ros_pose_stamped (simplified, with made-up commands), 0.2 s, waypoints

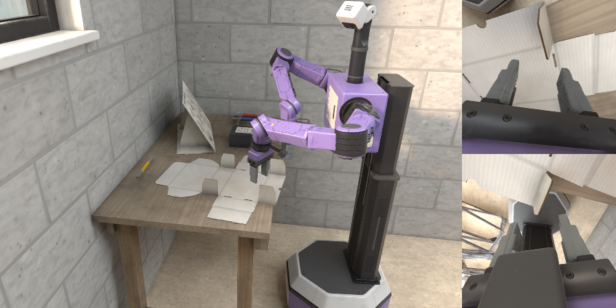R 316 68 108, 2 -2 -100, 33 -94 2, 55. L 429 280 108, 2 -11 -99, 63 78 -7, 55. Base. Camera 451 1560 801, 6 -90 -43, -100 -7 0
right_pose: {position: {x: 0.3161, y: 0.0677, z: 0.1079}, orientation: {x: 0.986, y: 0.167, z: 0.010, w: 0.010}}
right_gripper: {position: 0.0550}
left_pose: {position: {x: 0.4291, y: 0.2803, z: 0.1085}, orientation: {x: 0.331, y: 0.942, z: -0.048, w: 0.029}}
left_gripper: {position: 0.0550}
base: {forward: 0.0000, left: 0.0000, turn_left: 0.000}

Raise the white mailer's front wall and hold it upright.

right_pose: {position: {x: 0.2876, y: 0.0763, z: 0.1074}, orientation: {x: 0.911, y: 0.412, z: 0.015, w: 0.021}}
left_pose: {position: {x: 0.4549, y: 0.2435, z: 0.1098}, orientation: {x: 0.538, y: 0.836, z: -0.089, w: 0.067}}
